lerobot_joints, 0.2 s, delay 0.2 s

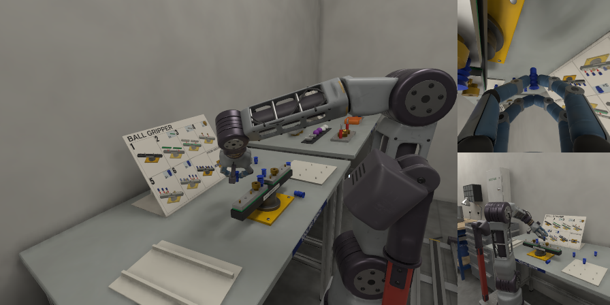R joints -27 -13 118 -47 74 12, 695 -5 123, 40 -59 -70, 86 50 8, 8, tips 18 -11 145, 18 12 145, -18 4 142, -18 -5 142. Torso joints 113. Base. Camera 254 590 424, 59 -75 -30, -80 -60 -8
{"j1.pos": -26.6, "j2.pos": -12.9, "j3.pos": 117.5, "j4.pos": -47.3, "j5.pos": 74.3, "j6.pos": 11.6, "grip.pos": 6, "thumb_x.pos": 18.2, "thumb_y.pos": -11.3, "thumb_z.pos": 144.8, "index_x.pos": 18.4, "index_y.pos": 12.4, "index_z.pos": 145.2, "middle_x.pos": -18.4, "middle_y.pos": 4.5, "middle_z.pos": 142.3, "ring_x.pos": -18.4, "ring_y.pos": -5.1, "ring_z.pos": 142.1, "t1.pos": 113.0, "forward.pos": 0.0, "left.pos": 0.0, "turn_left.pos": 0.0}

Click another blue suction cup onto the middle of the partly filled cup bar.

{"j1.pos": -41.0, "j2.pos": -13.6, "j3.pos": 112.9, "j4.pos": -43.9, "j5.pos": 95.0, "j6.pos": 20.6, "grip.pos": 0, "thumb_x.pos": 18.2, "thumb_y.pos": 13.8, "thumb_z.pos": 130.2, "index_x.pos": 18.4, "index_y.pos": -23.9, "index_z.pos": 122.6, "middle_x.pos": -18.4, "middle_y.pos": -23.5, "middle_z.pos": 123.3, "ring_x.pos": -18.4, "ring_y.pos": 22.1, "ring_z.pos": 124.7, "t1.pos": 113.0, "forward.pos": 0.0, "left.pos": -0.2, "turn_left.pos": 0.0}
